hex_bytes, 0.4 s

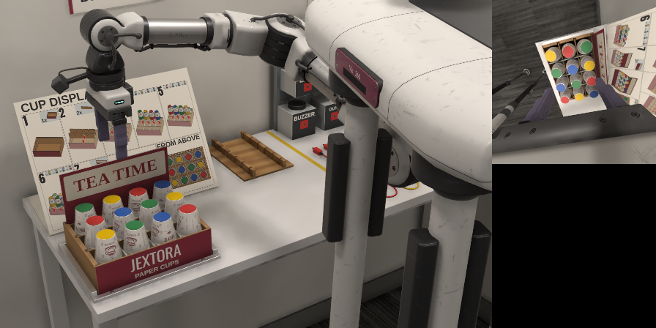R -266 602 1230, -2 100 1, -52 -2 85, 80. Base. Camera 869, -1 47 88, 100 1 0

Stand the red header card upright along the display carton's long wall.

done
